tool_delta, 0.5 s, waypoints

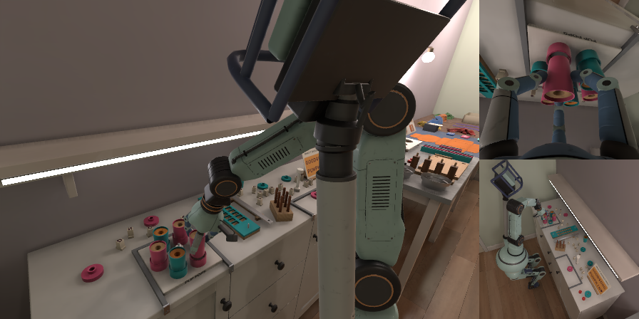R -98 480 550, -30 93 22, -88 -18 -43, 40, tips 0 -29 146, 26 14 146, -22 13 146. Base. Camera 573, 2 38 93, 100 -5 0

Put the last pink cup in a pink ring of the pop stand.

R510494528500500500485t501512496i488489494m505496498 B500500500
